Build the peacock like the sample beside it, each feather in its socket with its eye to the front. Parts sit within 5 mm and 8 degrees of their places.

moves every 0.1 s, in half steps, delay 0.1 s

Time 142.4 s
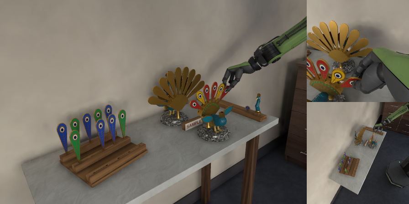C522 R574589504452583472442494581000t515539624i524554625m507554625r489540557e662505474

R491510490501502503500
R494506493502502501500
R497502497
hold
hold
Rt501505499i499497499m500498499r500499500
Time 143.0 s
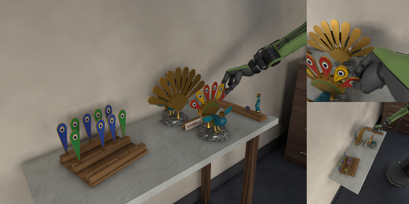C522 R573591503451583473443493582000t515539624i524554625m507554625r489540557e662508472

R497500497t501500500i500500501m500499500r500500499
Rt500499500i500502500m500502500r500501500
Rt500498500i500503500m500503500r500501500
Rt500497500i500504499m500504500
R502498501t500493500i500507500m500508500r500499502
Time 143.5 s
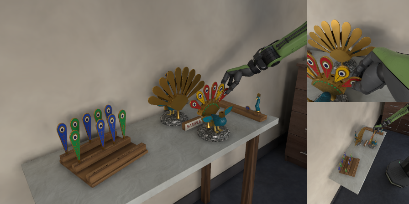C522 R573591503451583473443493582005t515536625i523557626m507557625r489541557e662508472

R508490506498500499500t500495500m500506500r500499505
R519480512495500496500r501499506
R526470520493500491500t500499500r501500505
R528462525494502484500r500501504
R515458526501508477500
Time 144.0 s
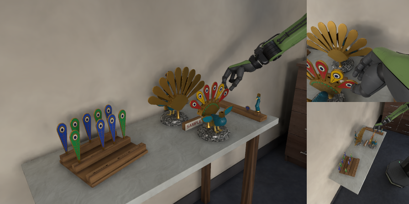C522 R578585507456585469443500582016t515531625i523563626m507563625r490540564e662496479

R501458522512516472500
R494462513520520474500r500500501
R496466505526520476500
R503470503530518480500
R512472503531518483500
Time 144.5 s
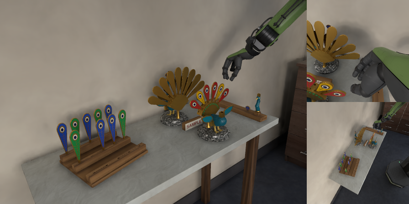C522 R578576511472596492457495590016t515531625i523563626m507563625r490540566e653479487

R525476502529518484500
R531482503524516484500
R531490503519512486500
R527496503513508490500
R517498501
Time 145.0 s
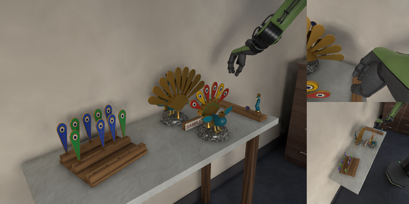C522 R585572513484598514467481593016t515531625i523563626m507563625r490540566e652476488

R508500501503502499500
R501500498
R501500498500500500500
hold
hold
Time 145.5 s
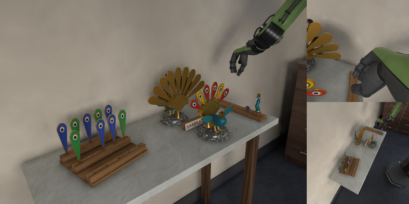C522 R586572513485598515467481593016t515531625i523563626m507563625r490540566e651476488

hold
hold
hold
R502502501
hold
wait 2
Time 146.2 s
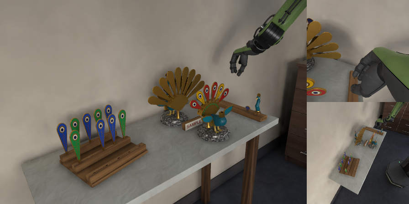C522 R586573513485598515468481593016t515531625i523563626m507563625r490540566e652476488

B502500503
B510500512
B522500525
R490500498 B534501534
B544501540
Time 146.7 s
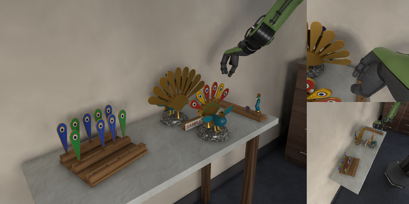C522 R566572508483598513460481589016t515531625i523563626m507563625r490540566e633476488

R491502496 B552501550
B558502559
B562502568
R497498497 B565503572
R495500496 B565503573
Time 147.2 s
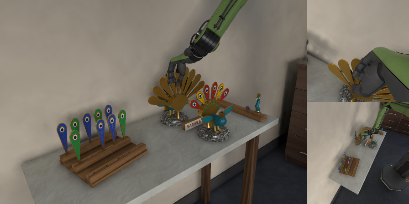C522 R503573482481598509440481577016t515531625i523563626m507563625r490540566e573477479

B563503573
B559502568
B552502561
R506496501 B544501552
B534500542
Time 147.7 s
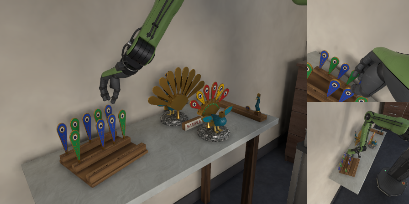C522 R448573443479598505423481561016t515531625i523563626m507563625r490540566e519477458

R506498502 B523500528
B511499516
R508496506
hold
hold
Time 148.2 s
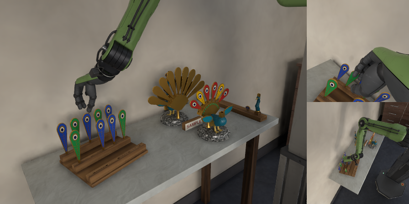C522 R439572434479598504420481557016t515531625i523563626m507563625r490540566e506476451

hold
hold
hold
hold
R502500501
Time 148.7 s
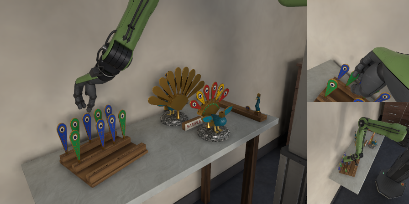C522 R439572433479598503420481557016t515531625i523563626m507563625r490540566e506476451

hold
hold
R500508509498502499500 B500500500
R506520522494506499500
R514534539490510498500
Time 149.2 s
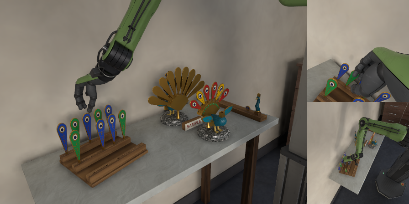C522 R439575436480598502421482559016t515531625i523563626m507563625r490540566e508478451

R520546548487512499500
R526558555486512498500
R527564553486512498500
R515558535492508499500
R505548513
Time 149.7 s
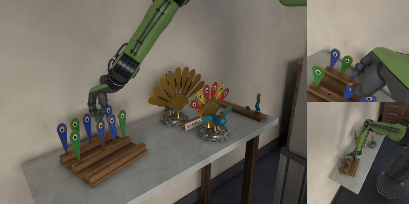C522 R445589448481598493427491568016t515531625i523563626m507563625r490540566e521491452

R499536502500502500500
R498526499
R498514499
hold
R498500499
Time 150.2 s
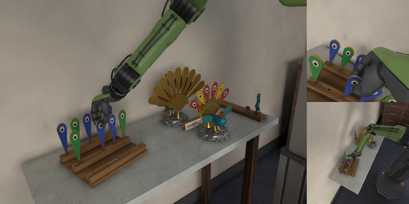C522 R445595448482598493427491568016t515531625i523563626m507563625r490540566e525500448

hold
hold
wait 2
Rt500506500i500494500m500494500
hold
Rt500506500i500493500m500494500
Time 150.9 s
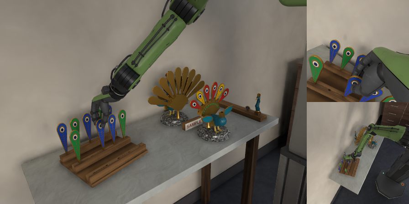C522 R445595448481598493428491568008t515535625i524558626m507558626r490540566e525501448

Rt500505500i500493500m499494500
Rt500505500i500493500m500494500
Rt500501499i500497499m500499499
Rt501506497i499497498m500498498r500500499
Rt501511496i499496498m499497498r500500497
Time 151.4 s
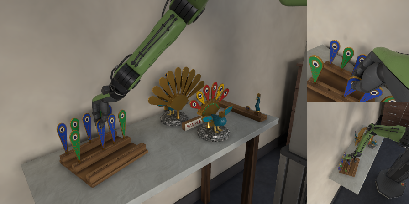C522 R445595448482598493428491568001t515537625i524553626m507554625r490540566e525501448

Rt501512496m499496498
Ri499495498r500500497
Rt501510497r500500497
hold
Rr500500497
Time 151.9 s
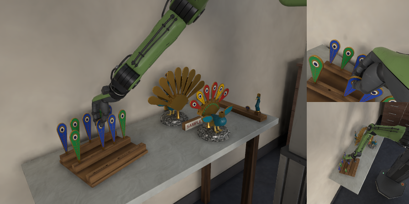C522 R445595448481598493428491568000t515539624i524553626m506554625r490540560e525501448

Rr500498499
hold
hold
Rr500499500
Rr500499500
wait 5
R500490500
R500482500
R503474499
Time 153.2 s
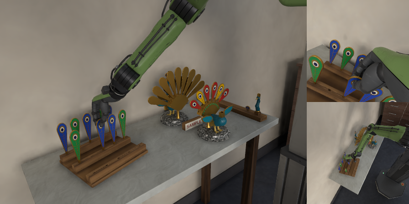C522 R444594448481598493428491568000t515539624i524553626m506554625r490538560e524498449

R503474499
R502476496
R503484499
R503490499
hold
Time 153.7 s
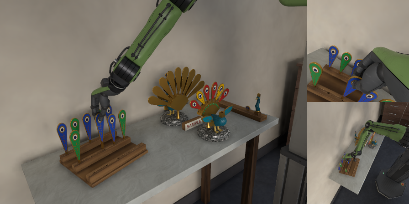C522 R445588448481598493428491568000t515539624i524553626m506554625r490538560e520491452

hold
R500500500
hold
R508498497505500498500
R521496496511500494500
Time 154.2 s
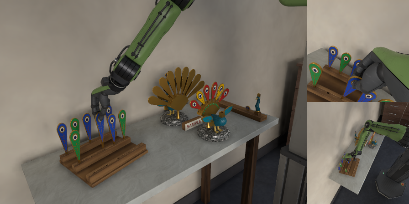C522 R445588448481598493428491568000t515539624i524553626m506554625r490538560e520490452

R538496497520500489500
R554496502525504487500
R573494508531508483500
R588492514537512479500
R601494518540516474500
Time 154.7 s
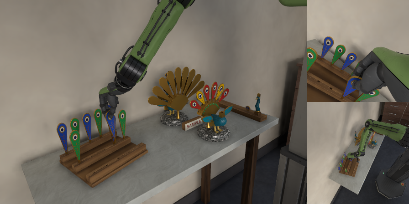C522 R459587450493599515429484568000t515539624i524553626m506554625r490538560e523490453

R608496523540518469500
R609500526538520462500
R606504527536520457500
R600510526531520454500
R595512526525518452500
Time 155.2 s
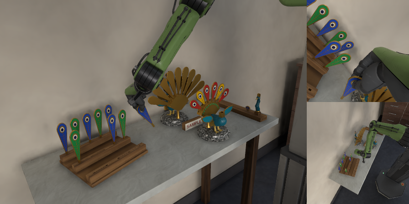C522 R487586457527585546434481573000t515539624i524553626m506554625r490538560e536501450

R590514524522518450500
R584514522516516454500
R570514520511512465500
R554512517506508476500
R537512516503504488500
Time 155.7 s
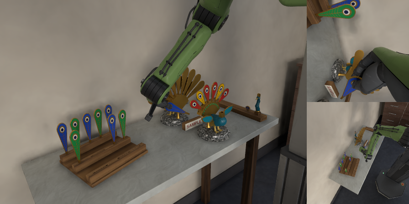C522 R510589464561561551440493580000t515539624i524553626m506554625r490538560e543509445

R522510514500502496500
R512506507
hold
hold
hold
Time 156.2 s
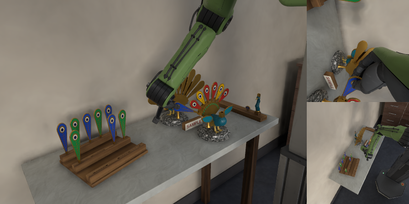C522 R514590466564558551441495580000t515539624i524553626m506554625r490538560e545509445

hold
hold
R498498499
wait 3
R501500503502502496500
R502500505502502494500
R504502506
R506504507
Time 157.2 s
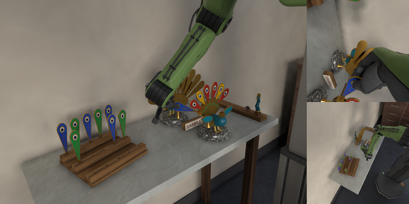C522 R514590467566556551441496581000t515539624i524553626m506554625r490538560e544510444

R508504506
R508504506
hold
hold
hold
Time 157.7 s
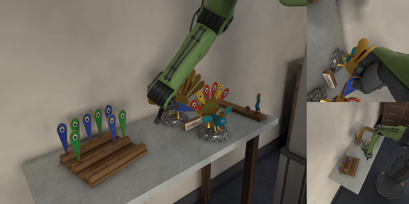C522 R516591468566556550441496581000t515539624i524553626m506554625r490538560e545510444

R506502502
R510506507500502500500
R513508510
R513506510
hold
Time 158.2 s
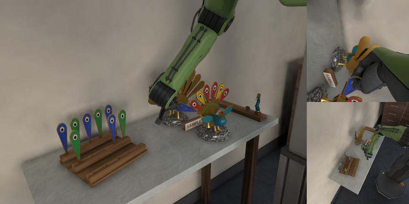C522 R518593470566556550442496581000t515539624i524553626m506554625r490538560e546510444

R504502502
hold
hold
R503500499t501507498i499496499m500497499r500499501
R501500498t500503499i500499499m500499499r500499500
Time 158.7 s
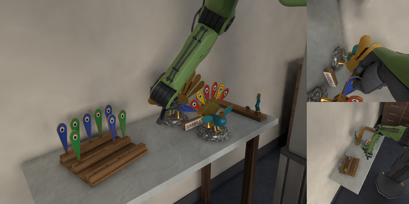C522 R518593470566556550442496582000t515539624i524553626m506555625r490537560e546510444

Rt500499500i500501500m500501500r500501500
Rt500498500i500502500m500502500r500501499
Rt500497500i500503500m500503500
R498500499t500496500i500504500m500504500
R490494493t500494500i500507500m500506500r500501503
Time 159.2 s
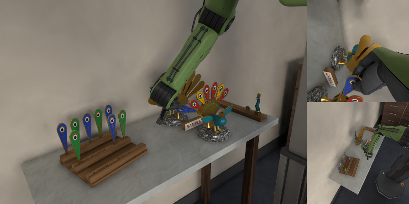C522 R518593470566556550442496582007t515536624i524557625m506558625r490538560e546510444

R479488484r500501504
R465480476501498503500r500501504
R454478471501498507500i499502500r500501503
R436482466496494518500r500501502
R422488459490490528500r500501502
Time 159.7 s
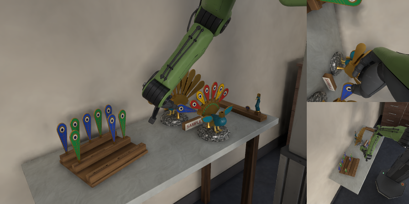C522 R508589463561560551441493580017t515531624i524563626m506563625r490539565e542510444

R408494456483488539500
R402500455478486545500
R399500456473486547500
R399498456471486546500
R400496454470486544500
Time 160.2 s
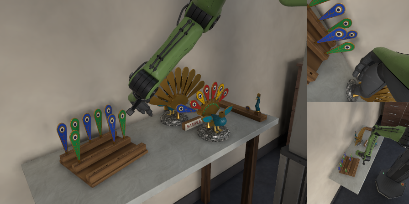C522 R481589451527587541436485575017t515531624i523563626m506563625r490540566e534506447

R401494452468486543500
R401490452467488540500
R399486452466488538500
R400484454465486535500
R401480457464486532500
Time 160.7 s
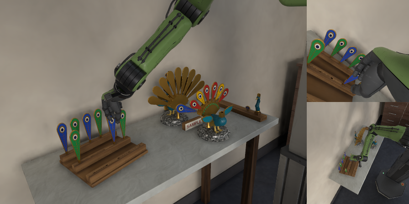C522 R454587438491599513433484572017t515531624i523563626m506563625r490540566e526502448

R400476459465488531500
R402476464466488529500
R410484476470490524500
R427496488477492518500
R453512497487496510500
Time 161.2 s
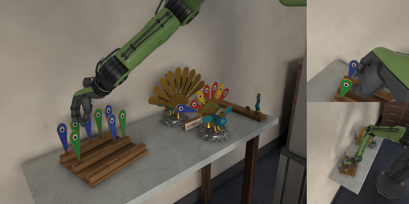C522 R430583429469594484429489570017t515531624i523563626m506563625r490540566e520503446

R478522499
R494516499
hold
hold
R500500500
R500502500
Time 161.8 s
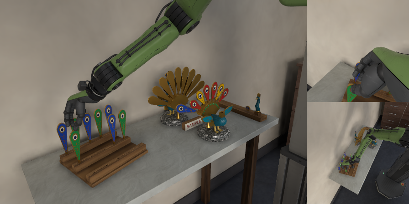C522 R427586428468593482429489569017t515531624i523563626m506563625r490540566e520508443

R501510503
R501518503
R501528503499500497500
R499532502
R499530502
